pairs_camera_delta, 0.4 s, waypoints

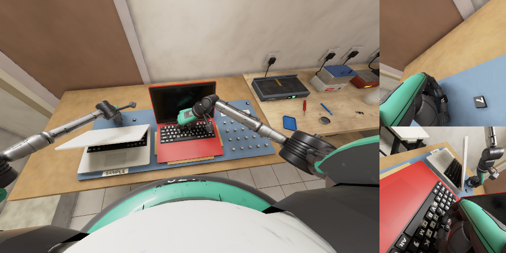R -21 8 679, -1 42 91, -99 11 -6, 5, tips 18 32 107, 18 60 108, 6 44 64, -10 42 57, -22 41 52. L -394 -35 733, -11 57 81, 49 74 -45, 4, tips 17 -33 107, 18 -61 108, 7 -43 74, -10 -40 66, -21 -39 60. Base. Head -7 58. Camera 1465, 0 -53 -85

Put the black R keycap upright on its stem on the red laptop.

R: position x=+0 y=-1 z=-1 grip=+12 thumb thumb_x=-1 thumb_y=-10 thumb_z=+0 index index_x=-1 index_y=+11 index_z=-1 middle middle_x=+0 middle_y=-1 middle_z=+5 ring ring_x=+0 ring_y=-1 ring_z=+3 little little_x=+0 little_y=-1 little_z=+2 | L: position x=+0 y=+1 z=+1 rotation rx=-0.1 ry=+0.0 rz=+0.1 grip=-4 thumb thumb_x=+1 thumb_y=-2 thumb_z=-2 index index_x=+1 index_y=+4 index_z=-2 middle middle_x=+0 middle_y=+0 middle_z=-3 ring ring_x=+0 ring_y=+0 ring_z=-3 little little_x=+1 little_y=+0 little_z=-3 | base forward=+0 left=+0 turn_left=+0.0 | head pan=+0.1 tilt=+0.0
